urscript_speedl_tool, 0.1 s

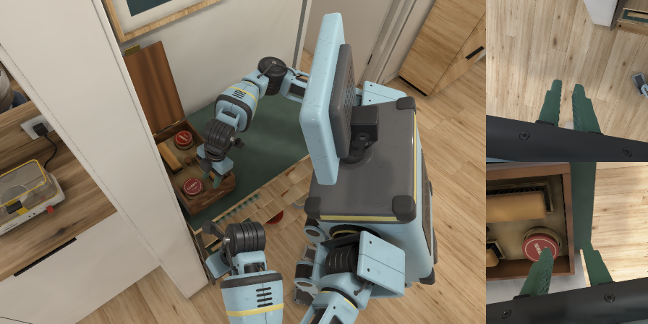R -101 934 519, -17 97 -16, 72 1 -70, 38. L -61 878 214, -31 94 -10, 76 32 56, 16. Base. Camera 1918, 0 85 53, 100 0 0

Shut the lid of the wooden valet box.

speedl(in_tool([-0.005, 0.017, 0.059, 0.02, -0.06, 0.40]), a=5) # right
rq_move(167) # right
speedl(in_tool([0.000, 0.000, 0.000, 0.00, 0.00, 0.00]), a=5) # left
rq_move(219) # left
set_base([0.000, 0.000, 0.00])
